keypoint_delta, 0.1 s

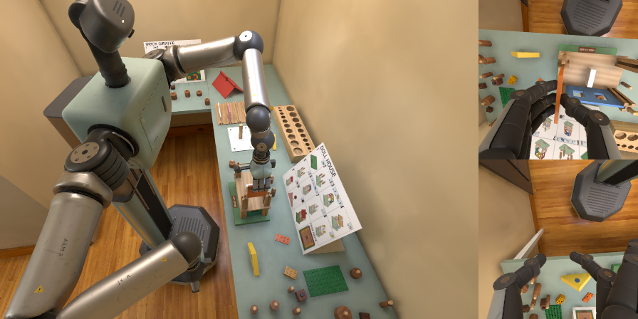R -127 845 185, -1 100 0, -16 -1 99, 37, tips 0 -29 145, 23 102 129, 0 26 147, -23 101 131. L 91 753 480, 2 99 -11, -16 11 98, 0, tips 0 10 144, 23 -8 146, 0 -8 146, -23 -8 146. Base. Camera 1035, 2 78 63, 100 -2 0

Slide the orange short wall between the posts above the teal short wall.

R500500500t500500500i500500500m500500500r500502497 L500504500499501504501500495t500478488i500516492m500515493r500515493 B500500500
